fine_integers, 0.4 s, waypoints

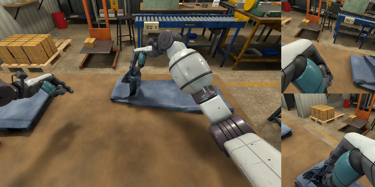R 857 41 175, -25 44 -86, 87 50 1, 6, tips 19 38 153, 31 62 155, 8 66 156. L 697 339 160, 20 -65 -73, -95 -30 0, 0, tips 30 -55 100, 26 -60 154, 9 -54 93. Base. Head 0 43. Camera 221 0 592, 73 0 -68, 0 -100 0
85677,4078,17517,-13356,-23037,-3703,589,1894,3768,15331,3060,6207,15478,798,6587,15616,69677,33903,16045,20804,-15256,8131,0,3021,-5454,9977,2581,-5965,15359,854,-5423,9293,0,0,0,-8,7496

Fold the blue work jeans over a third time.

86751,7629,20713,-14479,-20551,-5564,0,2560,7761,13740,2771,3619,14179,732,4925,14750,69670,33900,16046,20801,-15255,8136,0,3021,-5475,9957,2573,-5890,15370,856,-5473,9322,-2,0,-1,-10,7496
